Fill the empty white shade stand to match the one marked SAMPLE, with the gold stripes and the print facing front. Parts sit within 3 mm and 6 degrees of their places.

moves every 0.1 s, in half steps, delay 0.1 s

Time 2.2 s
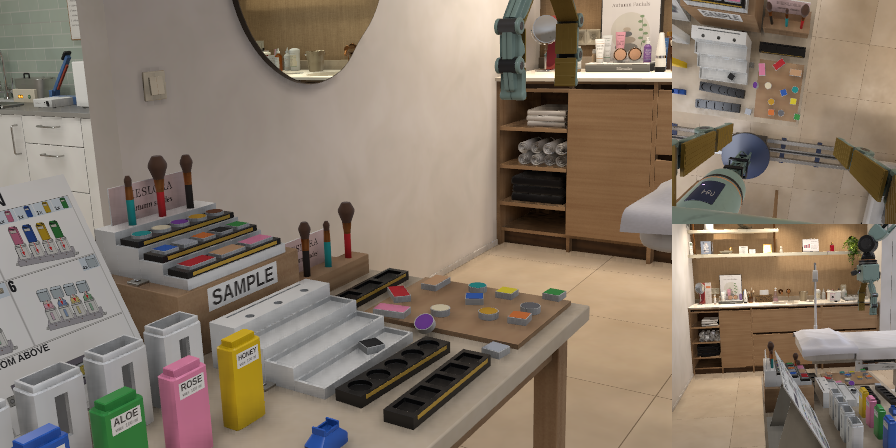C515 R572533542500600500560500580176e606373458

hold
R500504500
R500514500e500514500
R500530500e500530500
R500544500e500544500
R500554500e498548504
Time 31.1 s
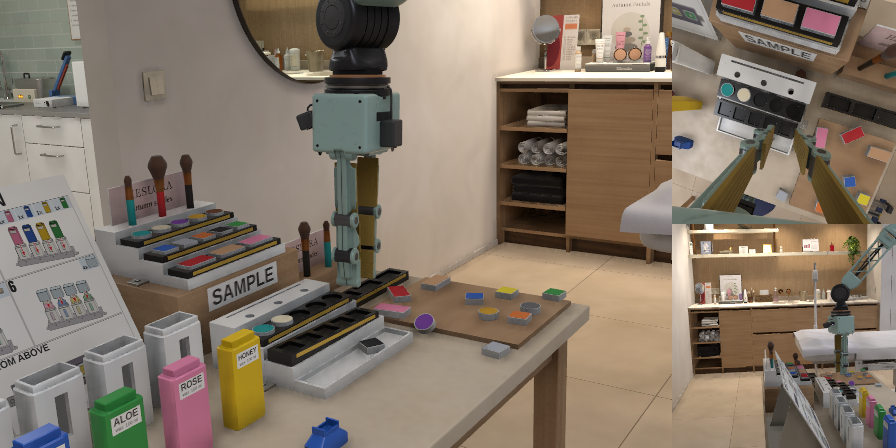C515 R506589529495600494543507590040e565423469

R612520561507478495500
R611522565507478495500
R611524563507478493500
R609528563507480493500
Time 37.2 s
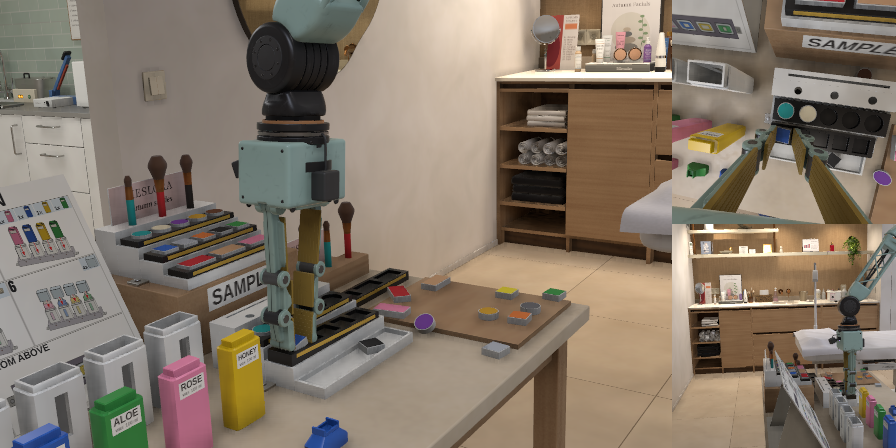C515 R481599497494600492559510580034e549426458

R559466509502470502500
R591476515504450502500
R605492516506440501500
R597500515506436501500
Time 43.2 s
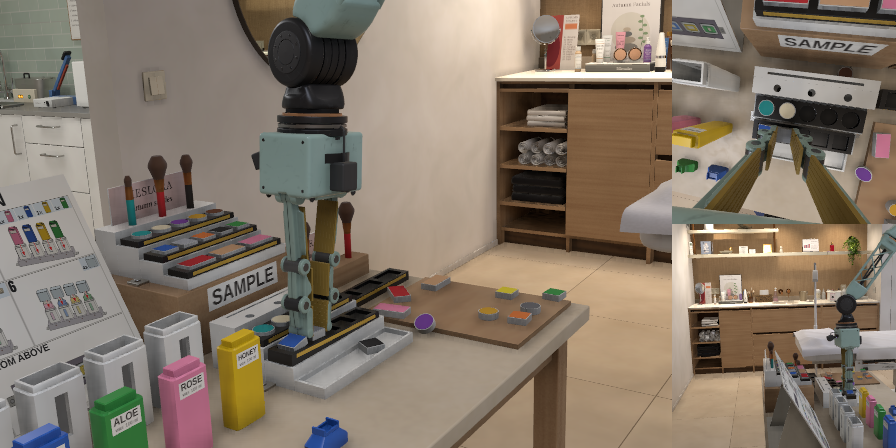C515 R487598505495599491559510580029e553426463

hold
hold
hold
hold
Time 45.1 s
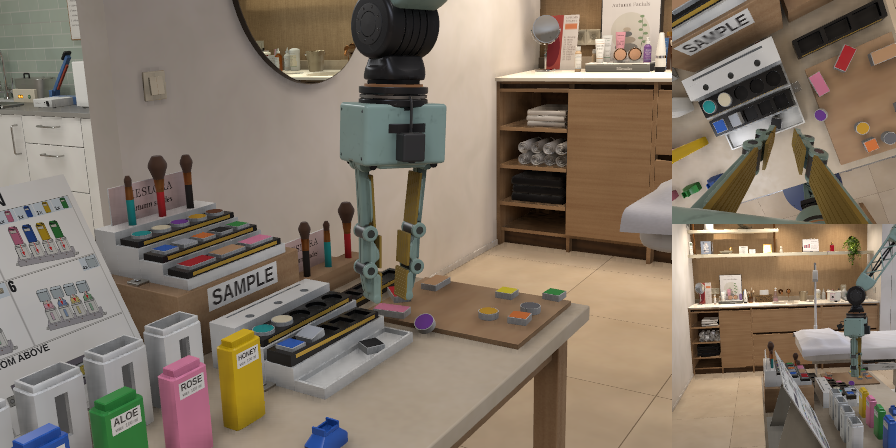C515 R516591515494600494594508534034e572417463

R587510532503558490500
R589512531503558492500
R591514531503558492500
R597516534503558492500
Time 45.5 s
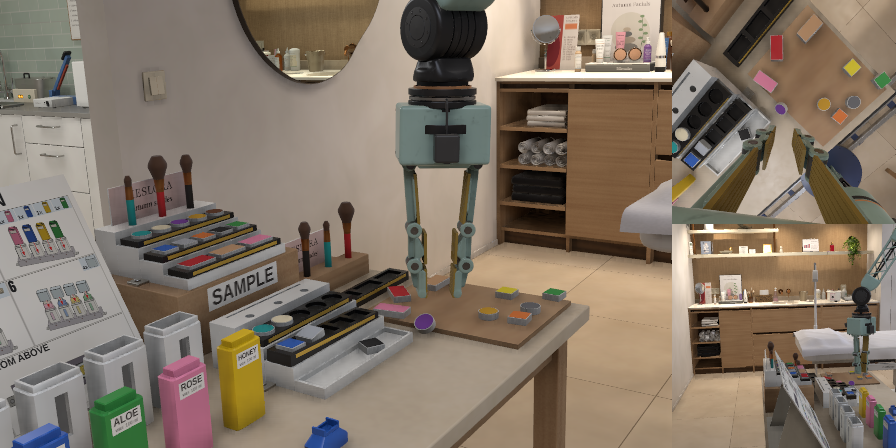C515 R534593521496600497600504494034e580415466

R602520536503556492500
R604524536505552493500
R587528530503536494500
R560528519503518494500
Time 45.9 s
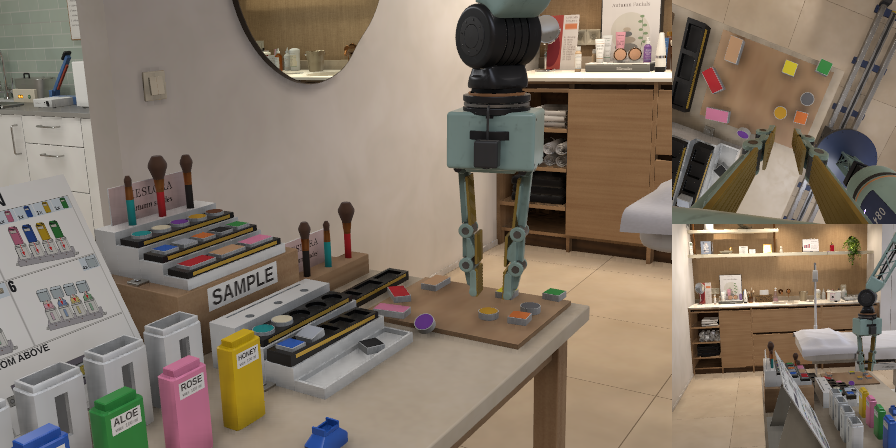C515 R554597528497600499590502456034e589415472

R529524511
R510512503
hold
hold
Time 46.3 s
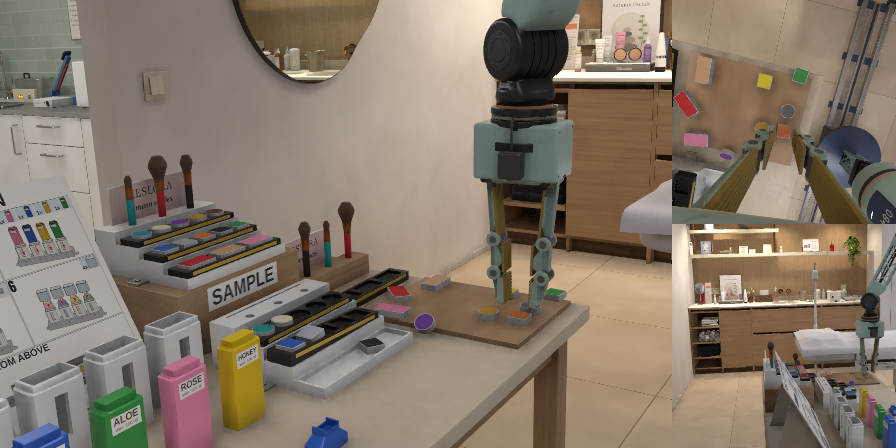C515 R562601531499600500586501448034e591417476

hold
R500518500
R502532502
R502534502
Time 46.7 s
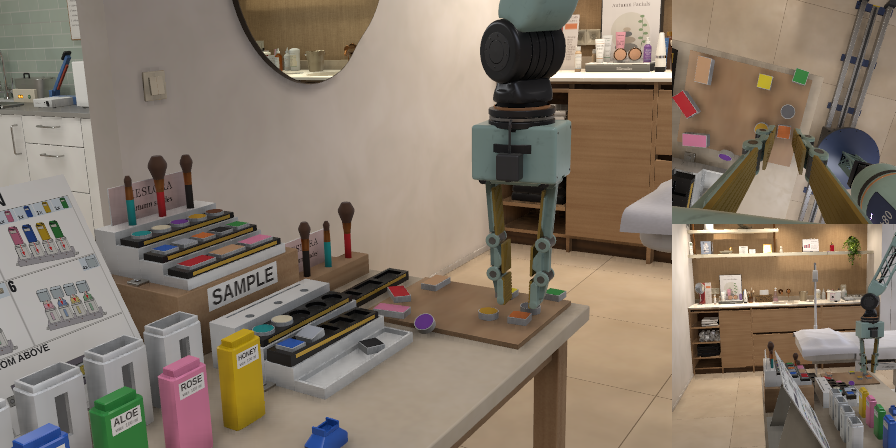C515 R562602531500600500586500449034e590417476

R500518500500500498482
hold
hold
R502500500
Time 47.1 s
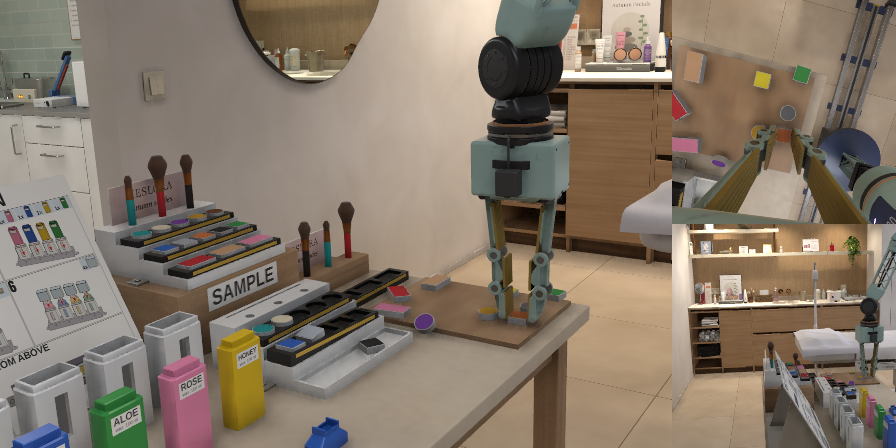C515 R562607531501600500586499449028e588420480

R500498500
R498478500
R490456497500496502500
R455446487500474502500
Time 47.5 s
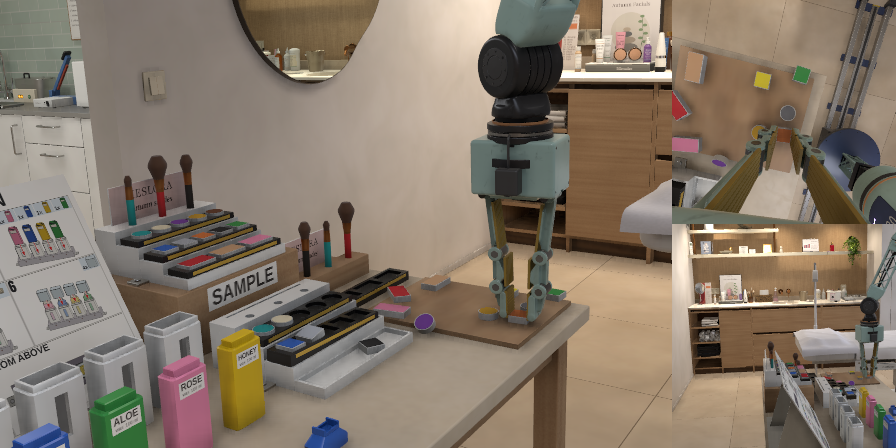C515 R562606531501600500586499449027e589419479

R416450478500452504500
R395466471500440504500
R399478472499438508500
R404490475499436510500
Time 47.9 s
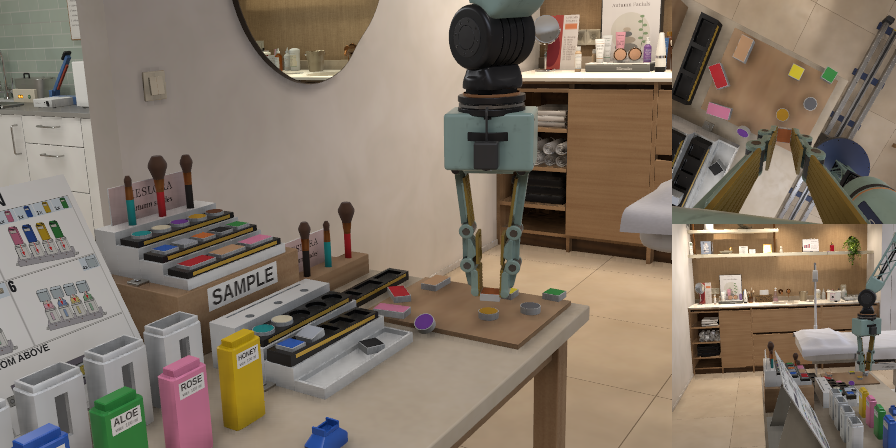C515 R548595528500600501597500474027e585415469

R408492475499436512500
R410494475499436512500
R412496476501436510500
R410498475501436510500
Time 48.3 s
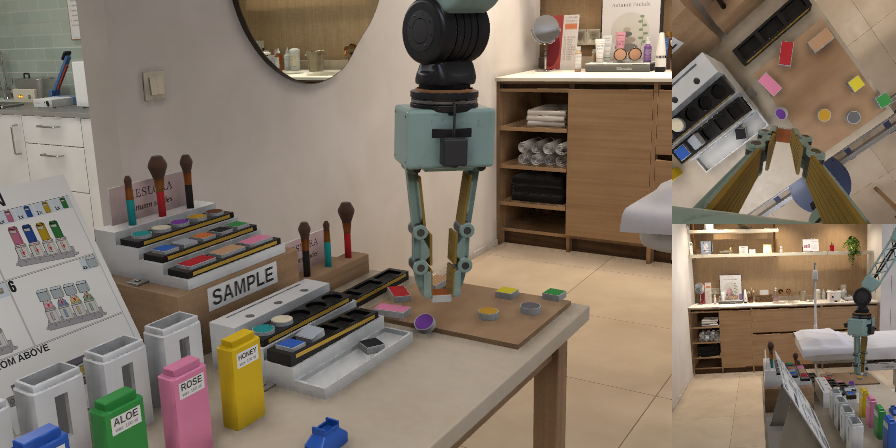C515 R530594522495600500598505519027e578416466

R407500473503436510500
R400500474503436512500
R397502472503438512500
R402506474503450510500
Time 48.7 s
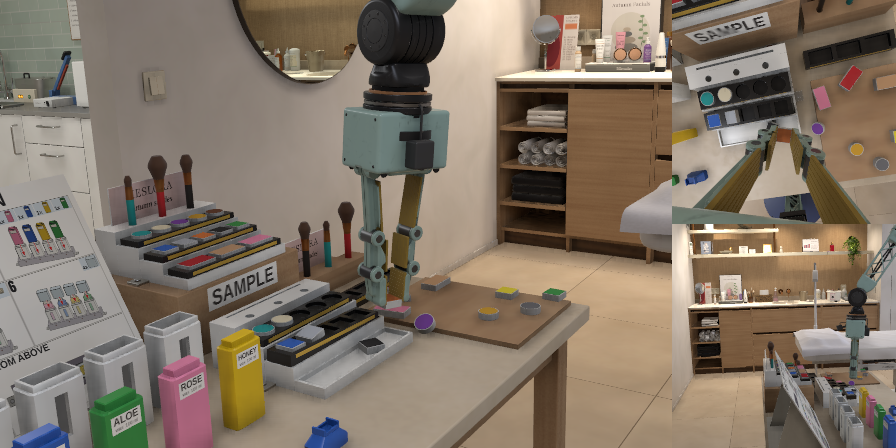C515 R511593517491600499579508561027e570418463

R416512476503464508500
R444516483501480506500
R469518492
R486512498
